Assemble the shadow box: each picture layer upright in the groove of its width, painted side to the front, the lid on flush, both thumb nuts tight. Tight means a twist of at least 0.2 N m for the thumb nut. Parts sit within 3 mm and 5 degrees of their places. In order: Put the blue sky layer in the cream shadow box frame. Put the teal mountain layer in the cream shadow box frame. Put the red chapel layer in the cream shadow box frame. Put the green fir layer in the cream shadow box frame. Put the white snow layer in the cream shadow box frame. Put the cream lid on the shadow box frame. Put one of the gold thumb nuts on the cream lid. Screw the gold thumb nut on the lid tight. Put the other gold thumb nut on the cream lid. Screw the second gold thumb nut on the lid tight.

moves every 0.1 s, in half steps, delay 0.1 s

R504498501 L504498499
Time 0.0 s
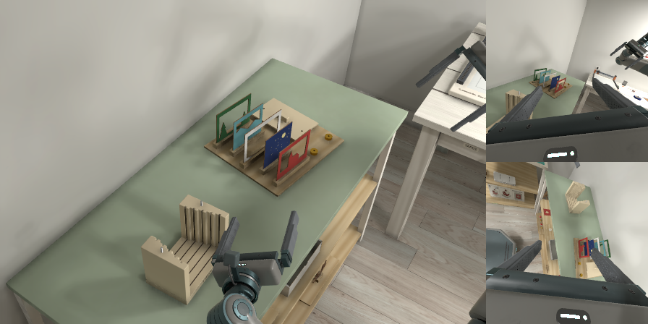C544 R629700510434574491445460573128e711693578 L522720434526511596589460481128e566743319

B503501501
B511504503
R500500500 B521508506
L495502503 B532512510
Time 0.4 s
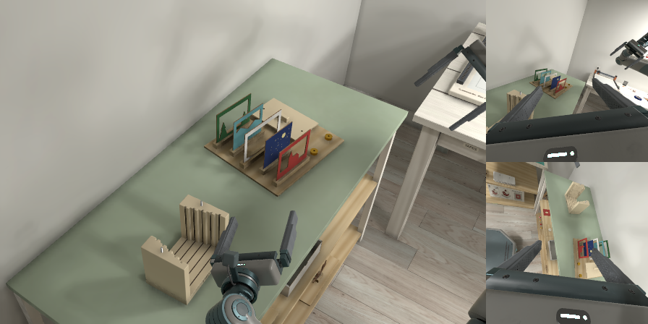C544 R626699510433574491445459573128e708693579 L520719434525511596590460481128e565743319

B541516513
B548519515
B552521516
B555521517
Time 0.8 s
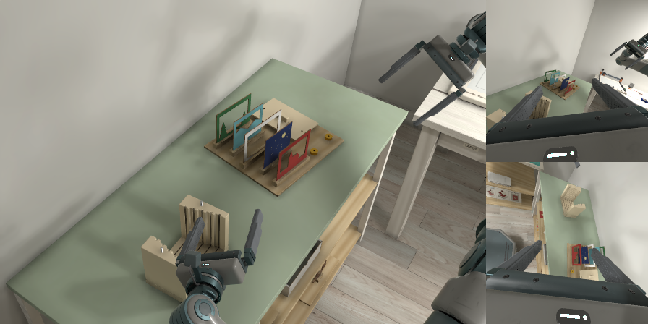C544 R602700514434574488442460570128e685694585 L499720434521512597590459485128e551743321

B555522517
B553521517
B550520515
B545517514
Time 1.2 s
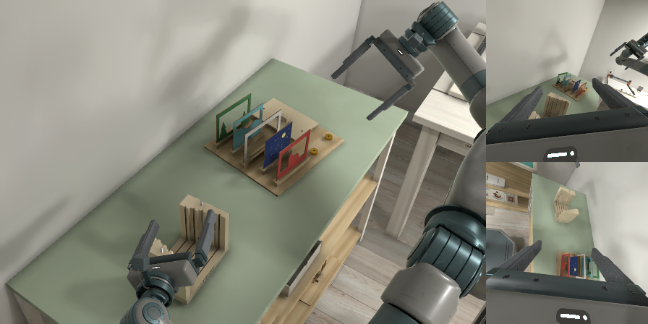C544 R574700518435574485438460567128e653693592 L475720432516511598591459490128e532743322

B537514512
B527510509
B517507505
B507503502
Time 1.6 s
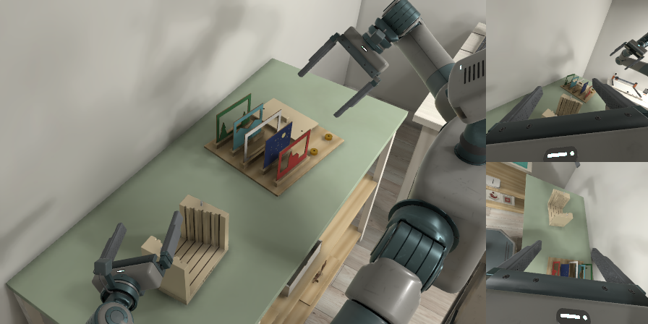C544 R555700519436575482436460565128e628693597 L459720431513511598591459492128e518742322

hold
hold
hold
hold
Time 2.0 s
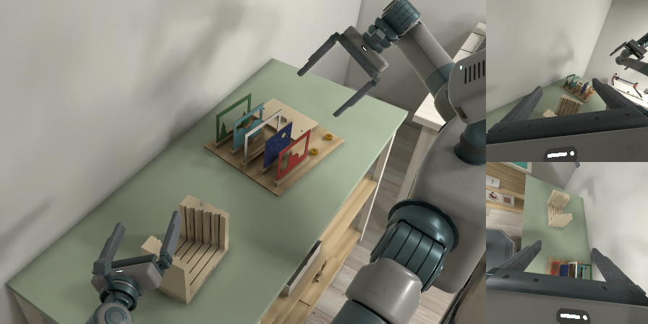C544 R556700519435574483436459565128e628693597 L460720430513511598591460493128e518742322

hold
hold
hold
hold
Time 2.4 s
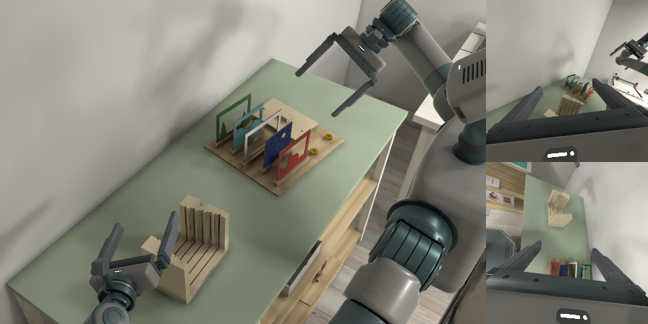C544 R555700519436574482436460565128e627693597 L459720430513511598591459493128e518743322

R501506513496500499500 L502474501500498500500
R494516528493498496460 L501452498500494500500
R488540551487498494460 L495432495500484500500
R483562568483496493460 L491428489500474500500
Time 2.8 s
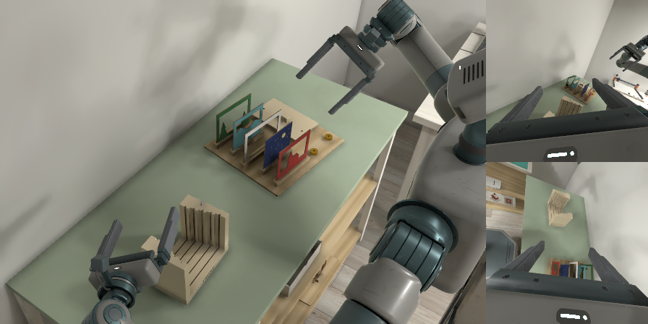C544 R554702522437575480435462566098e629696598 L458716430511511599591459495128e517741321

R482582578482496491460 L486440484500464500500
R481592584482496491460 L483456481500460500500
R479596583482498491475 L483470481500462500500
R476598585482498491500 L484476481501466502500
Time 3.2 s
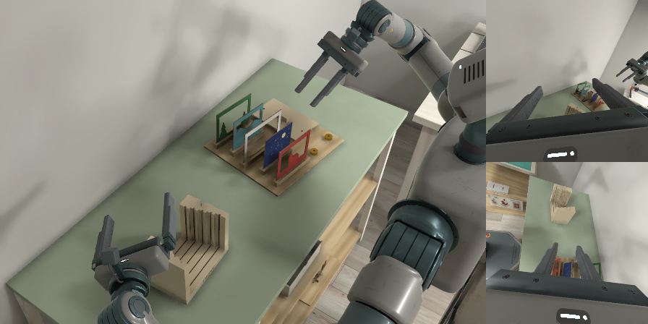C544 R550716535442576470431474567032e643710599 L455706427490512599590459514128e522734314

R476598585480498490500 L488484484501472502500
R476600585480496490500 L491490487502476501500
R479600581482496491500 L494500490500484500500
R481602578482498491500 L498506493500490500500
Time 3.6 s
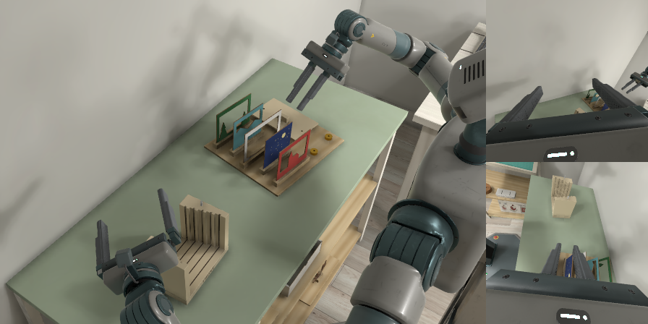C544 R545736551448574457428488568030e654724597 L453704424472511595586459530128e528733309

R482602572484498491500 L501508496
R483602562486498492500
R487594546491498493500
R494582529495500496500
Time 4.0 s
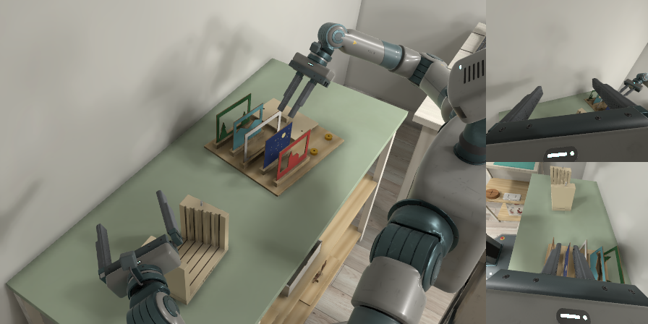C544 R542752562452572450426498567030e655730595 L452705424470511595586459532128e529734308

R498564514 L502498499
R500546506
R502526501
R502514501
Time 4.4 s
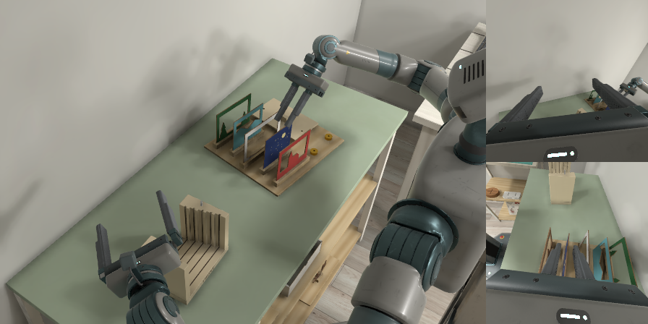C544 R541763565453572449426500568030e655735593 L452705424470511595586459532128e529734308

hold
hold
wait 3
L504496499
R504496499 L506496500
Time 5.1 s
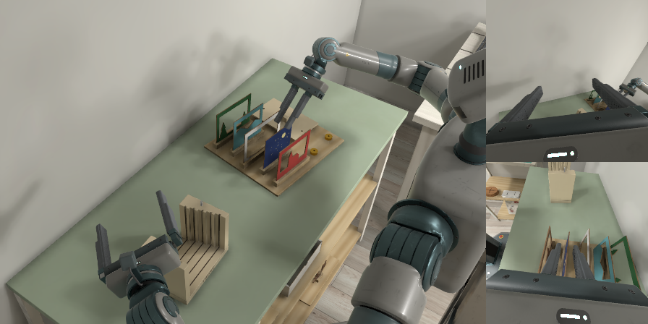C544 R541764565453572449426500568030e656736593 L452705424470511595586459532128e529734308

hold
hold
hold
hold
R498514499501500498500
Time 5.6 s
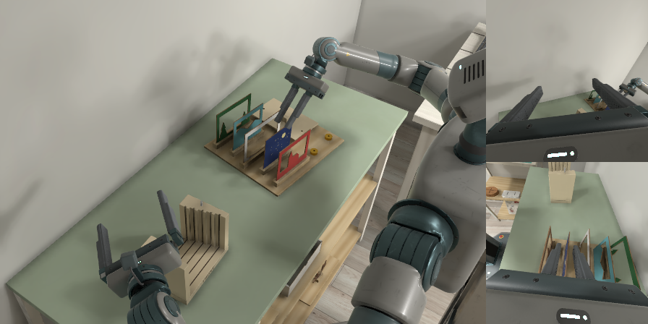C544 R542764565453572449426500568030e656735593 L453705424470511595586459532128e529734308

R496530501499498498500
R496538501
R498536499
R502528501
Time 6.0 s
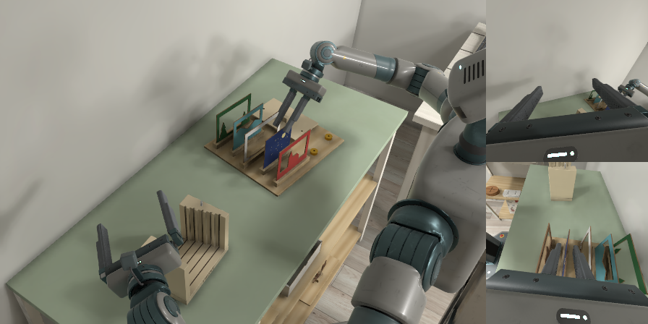C544 R541769565454572448426501567030e655737592 L453705424470511595586459532128e529734308

R502520499
R504510499
R502504499
R502500501
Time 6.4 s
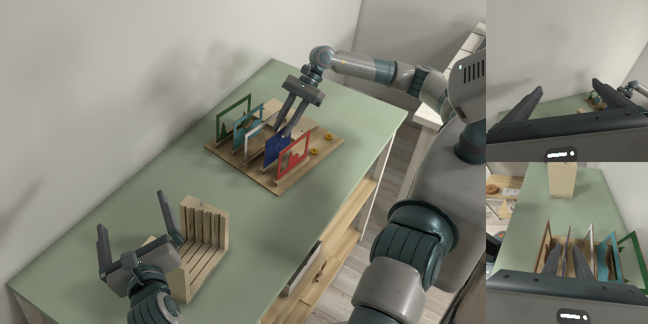C544 R541772565454572448426501567030e655739592 L453705424470511595586459532128e529734308

R502498501502500501470
hold
hold
hold
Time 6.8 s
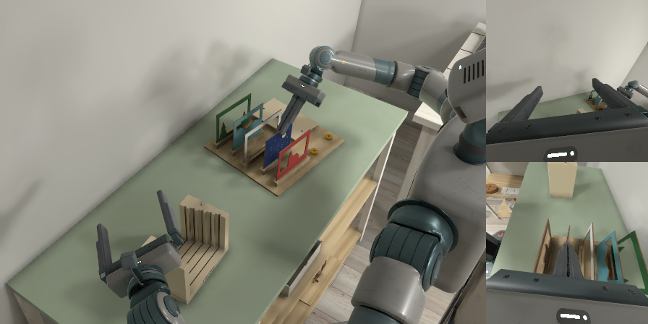C544 R541772565454573449426500567002e655739592 L453705424470511595586459532128e529734308

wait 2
R502478499
R501458498
R495440488
R484436475498498499500
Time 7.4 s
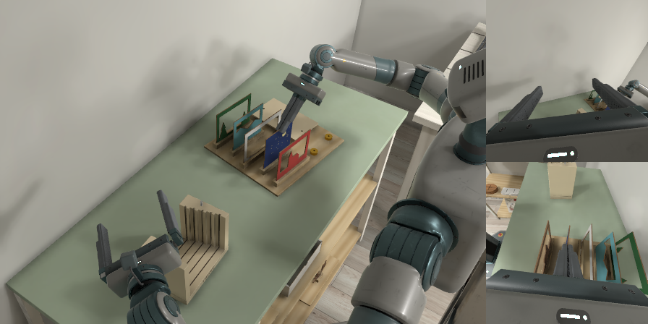C544 R541769565454573449426500567002e655738592 L453705424470511595586459532128e529734308

R467432454
R450430432500496500500
R436432416500494500500e409486500
R433436407499494502500
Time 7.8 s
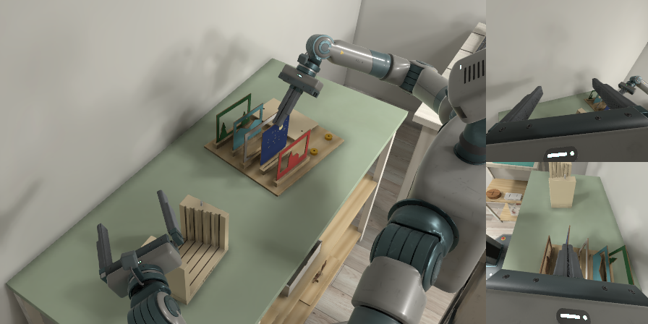C544 R535758558455573448425501566002e647735593 L453705424470511595586459532128e529734308

R429442404499494502500
R430444402499494502500
R428448401499494502500
R428450401500494500500
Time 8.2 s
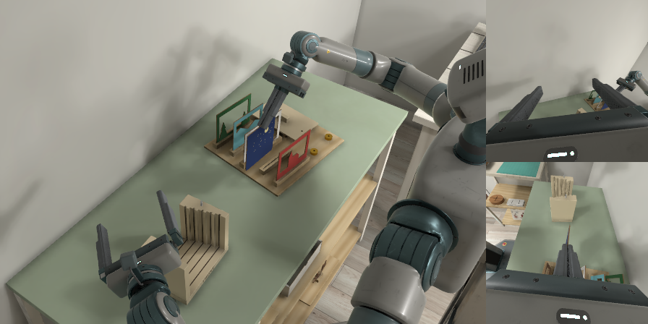C544 R523748542457573447423500563002e629733592 L453705424470511595586459532128e529734308

R426454401500494500500
R426452401500494500500
R426454401499494502500
R428454401499494502500
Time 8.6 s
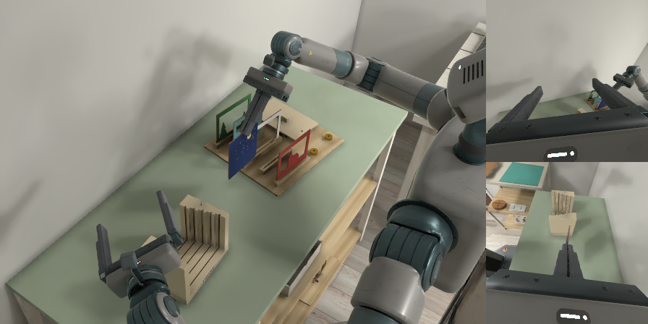C544 R509740524459573445420501560002e608729586 L452705424470511595586459532128e529734308

R428454401499494502500
R428454401499494502500
R426456401499494502500
R426458399499494502500
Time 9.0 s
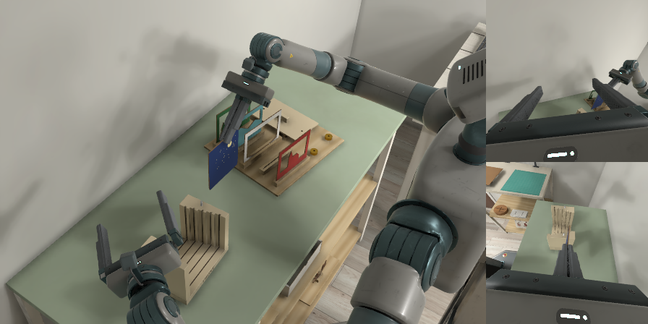C544 R494731504462573443417501556002e585722574 L453705424470511595586459532128e529734308

R426460399499494502500
R426464399499494502500
R426470399499494502500
R428476401499494502500
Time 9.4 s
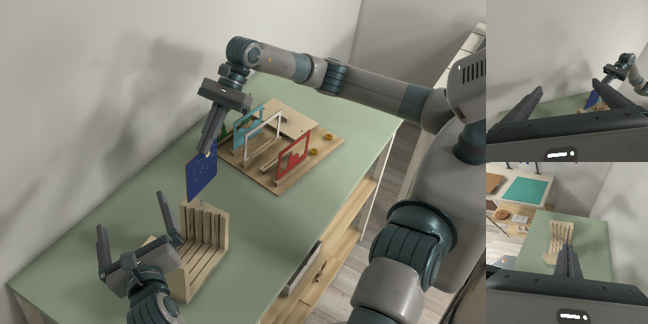C544 R482726489464573442415501553002e573717564 L452705424470511595586459532128e529734308

R435492411
R444504424499496502500
R458522443
R471532461
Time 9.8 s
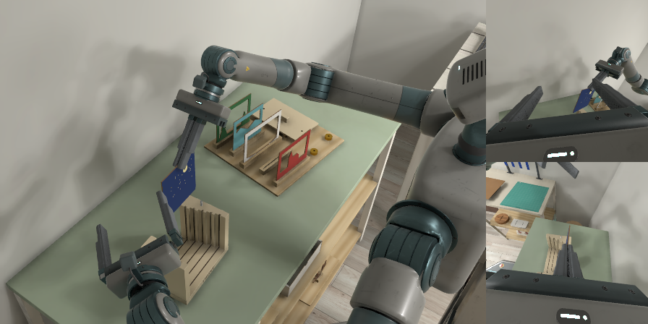C544 R470724472466573440414501550002e561711549 L452705424470511595586459532128e529733308

R487538480
R496534491500500500500
R501524498 L504496501
R502514501
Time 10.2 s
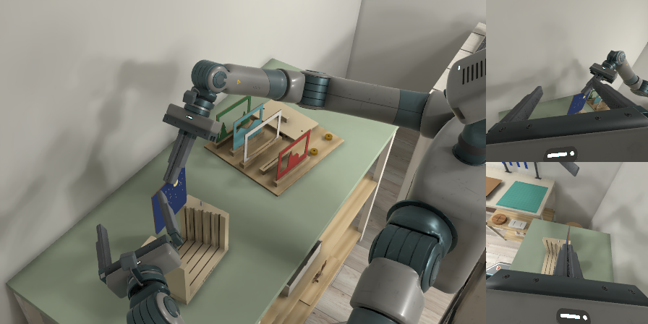C544 R466731467466572440413501550002e558715544 L453705424470511595586459532128e529733308

hold
hold
hold
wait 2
R506496502
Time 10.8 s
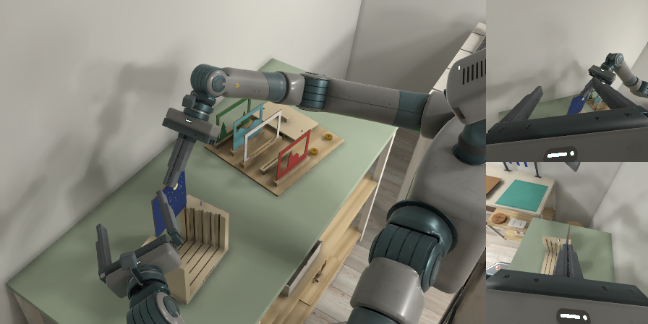C544 R465732467466573440413501550002e558715544 L452705424470511595586459532128e529733308

hold
hold
hold
hold
R504498501
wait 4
R504502501
R501506502501500502500
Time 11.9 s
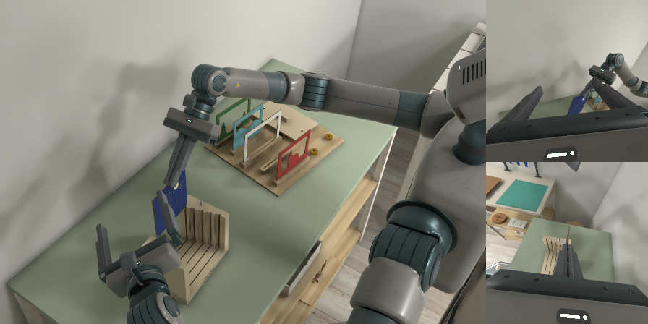C544 R466732467466573440413501550002e559715544 L452705424470511595586459532128e529733308

R501510502
R504510501
R504510501
R504510501
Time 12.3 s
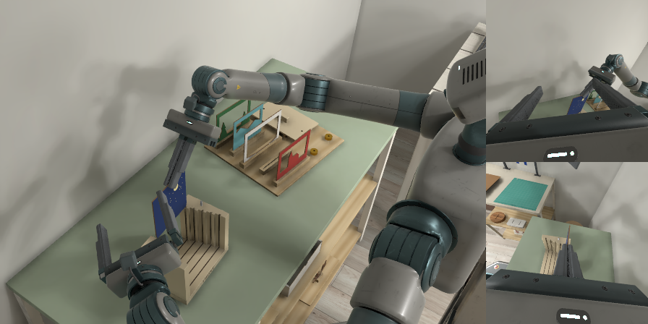C544 R466734467466573440413500550002e559716545 L452705424470511595586459532128e529733308

R502510501
R504510499
R504506499
hold
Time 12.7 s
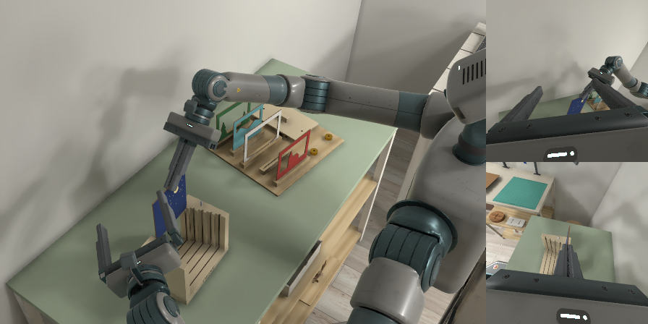C544 R466736467465573441413499550002e559718545 L452705424470511595586459532128e529733308

hold
hold
R504520501
R504544501
R504578501
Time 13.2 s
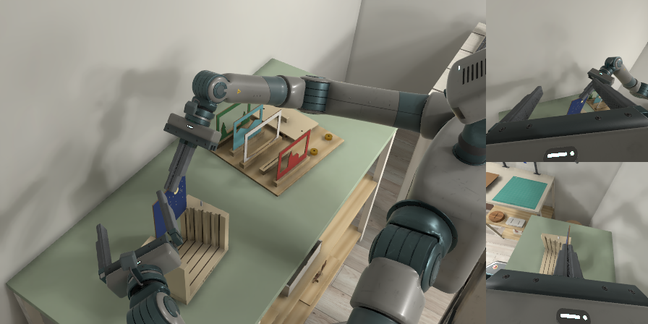C544 R466737467465573441413499550002e560718545 L452705424470511595586459532128e529733308

R504598501e511564489
R504604501
R504598501
R504586499
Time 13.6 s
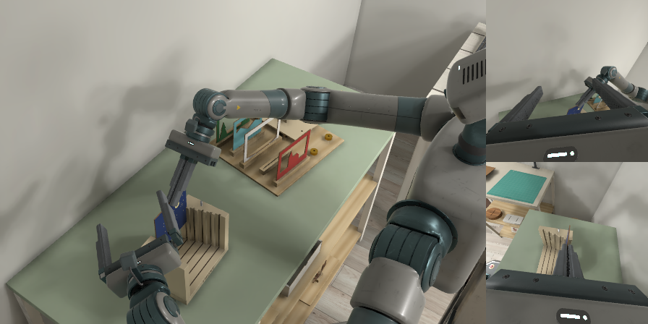C544 R466752468465572440413499550002e562728544 L452705424470511595586459532128e529733308

R504570499
R506550500
R506536500
R506526500
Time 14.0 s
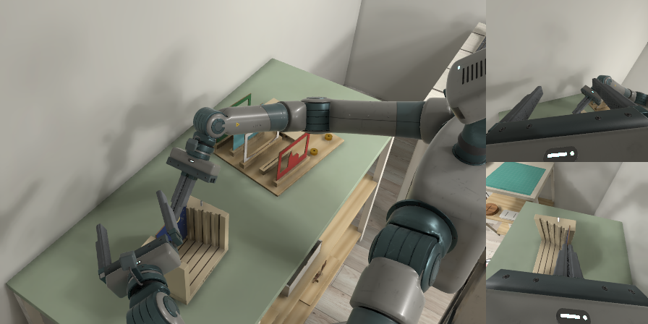C544 R465766468465572440413499550002e564735543 L452705424470511595586459532128e529733308

R506520500501500498511
R506512500
R504504501500500500500
hold
